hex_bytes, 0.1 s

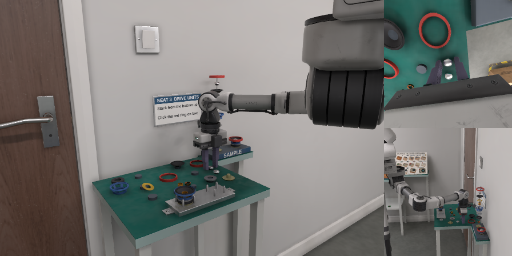R 58 338 906, 0 100 1, 83 -1 55, 30. Base. Camera 354, 0 22 98, 100 2 0

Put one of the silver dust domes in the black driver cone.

800800800800800800D5D800800800
